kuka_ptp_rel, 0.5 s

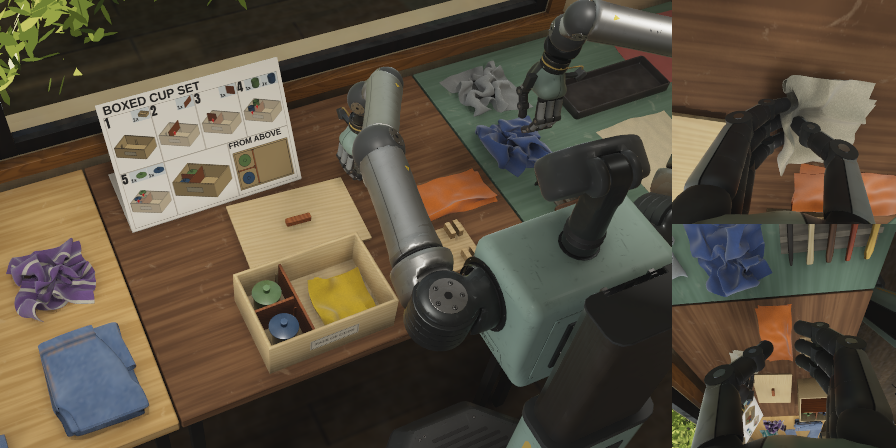R joints 142 44 -129 108 -72 37 -32, 501 -252 245, 0 14 -99, -100 -1 0, 24, tips 0 -22 145, 23 20 146, 0 20 146, -23 20 147. L joints 98 -5 -131 41 -65 35 -126, 688 65 19, 1 0 -100, 3 -100 0, 5, tips 0 17 145, 23 -2 147, 0 -7 148, -23 0 146. Torso joints 613. Base. Camera -522 776 1554, 55 -30 -78, -42 -91 5

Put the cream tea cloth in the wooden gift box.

R: PTP_REL {A1 0.08, A2 0.08, A3 0.04, A4 0.16, A5 -0.02, A6 -0.03, A7 0.08}
R: GRIP(24.5)
L: PTP_REL {A1 1.54, A2 0.58, A3 0.79, A4 1.63, A5 -0.85, A6 -0.07, A7 0.25}
L: GRIP(0.0)
